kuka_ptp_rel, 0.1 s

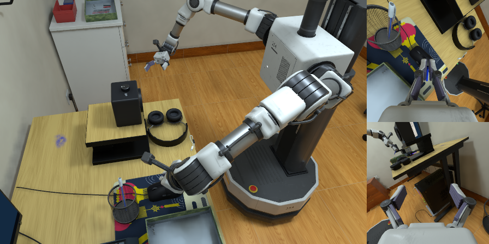R joints 107 40 80 76 -80 42, 616 -359 9, 50 86 -7, 81 -50 -30, 96. L joints 126 30 58 22 -69 -70, 679 405 130, 21 -58 -79, -64 -69 34, 5. Torso joints 479. Camera 733 862 798, -16 -70 -69, -98 21 1

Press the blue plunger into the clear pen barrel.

L: PTP_REL {A1 -0.20, A2 -0.03, A3 -0.05, A4 5.50, A5 -0.26, A6 -5.38}
L: GRIP(0.0)
